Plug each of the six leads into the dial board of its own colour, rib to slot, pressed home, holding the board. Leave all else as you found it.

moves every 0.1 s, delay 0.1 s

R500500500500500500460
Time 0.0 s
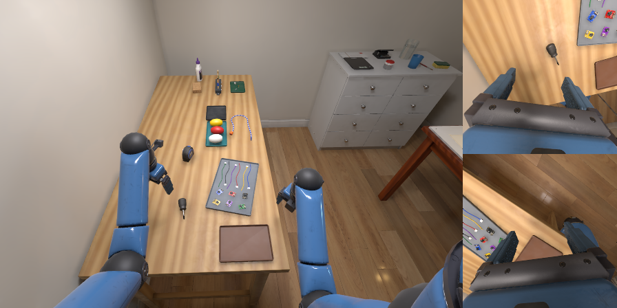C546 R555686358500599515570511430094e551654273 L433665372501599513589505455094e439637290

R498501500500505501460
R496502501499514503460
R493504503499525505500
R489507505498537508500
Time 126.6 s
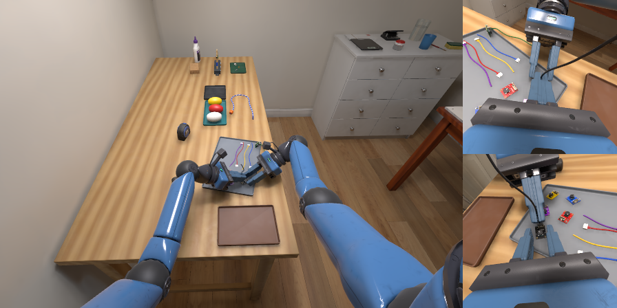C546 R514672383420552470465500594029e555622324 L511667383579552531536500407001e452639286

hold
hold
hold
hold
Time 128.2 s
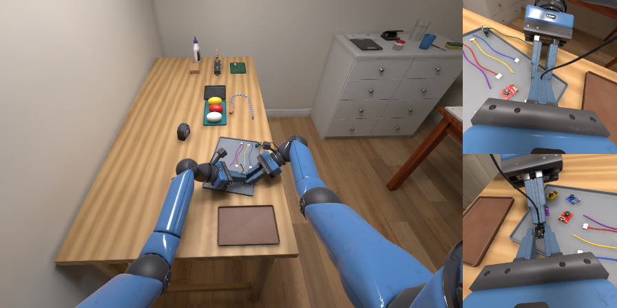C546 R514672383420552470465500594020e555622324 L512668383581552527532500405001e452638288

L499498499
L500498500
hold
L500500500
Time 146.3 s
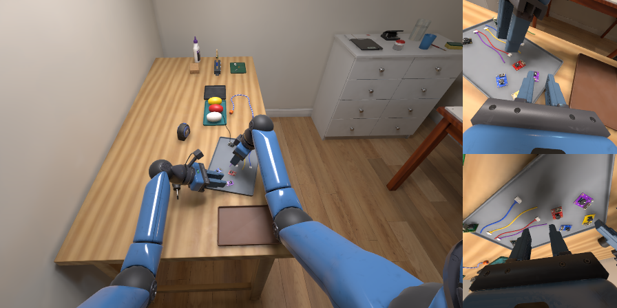C546 R505665404470593522453506412037e538631314 L492664377581553525530499405026e444642283

R499498490510454478500
R498499491508454478500
R496499491506453478500
R495500490503453478500
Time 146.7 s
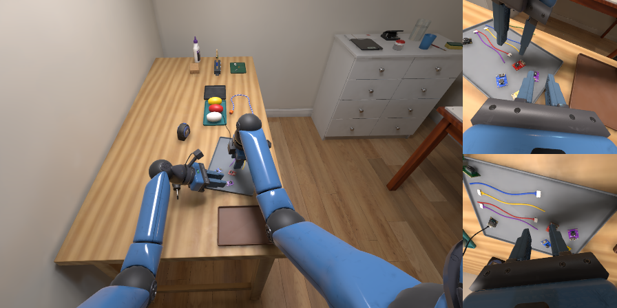C546 R504665399487597520526523406037e533631314 L492664377581553525530499405026e444642283

R495501490502454479500
R495504490500457481500
R495507491499464484500
R497508496499478490500
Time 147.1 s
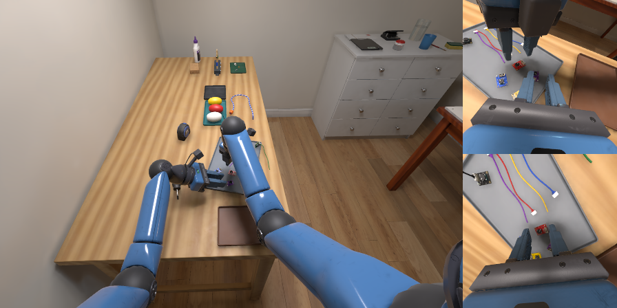C546 R502666395504598519583507445037e528630312 L492664377581553525530499405026e444642283

R499509498499489495500
hold
hold
R500500500
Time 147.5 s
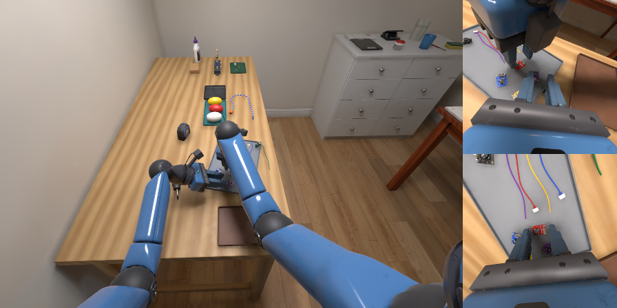C546 R501669394508598518591500459037e526631311 L492665377581553525530499405026e444642283

R499506502501500500500
R499511504
R500511503
R500509501
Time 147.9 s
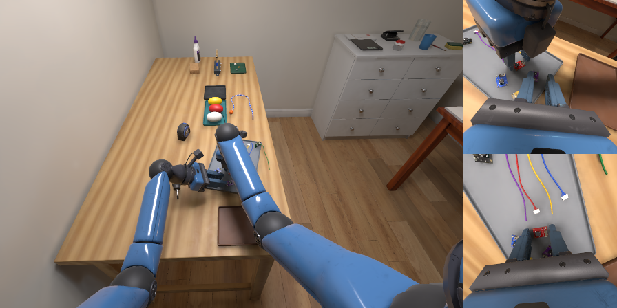C546 R501672395508598519591500459037e526631311 L492664377581553525530499405026e444642283

R500506500
R500502500500500500462
hold
hold
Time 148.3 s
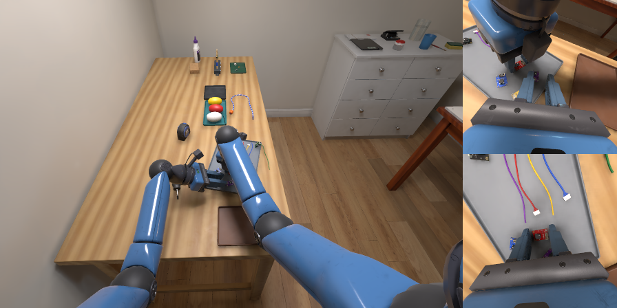C546 R501674396508598519591500459037e526631311 L492664377581553525530499405026e444642283

hold
hold
hold
hold
R500496499500501500500
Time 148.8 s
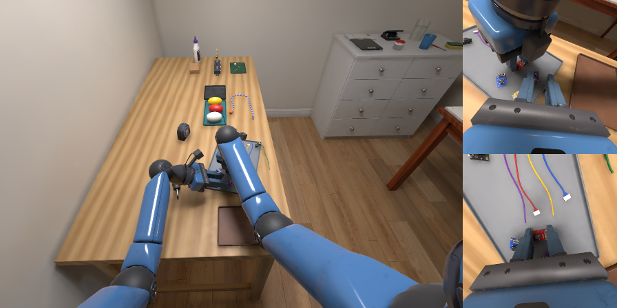C546 R501674396508598519591500459028e526631311 L492664377581553525530499405026e444642283

R501492499500504500500
R502491499500515500500
R502492498500526500500
R503495497500537500500
